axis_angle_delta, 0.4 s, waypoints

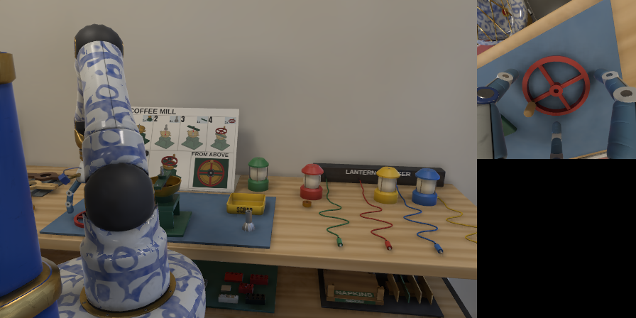R 359 420 39, -2 0 -100, 56 83 -1, 129, tips 0 -73 147, 63 36 147, -62 36 147. Base. Camera -398 -445 503, 85 45 -28, 47 -88 0

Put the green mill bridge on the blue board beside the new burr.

position: 0.0 -0.1 1.8; gripper: 11.1; thumb: 0.0 1.2 0.0; index: -0.9 -0.5 0.0; middle: 0.9 -0.5 0.0
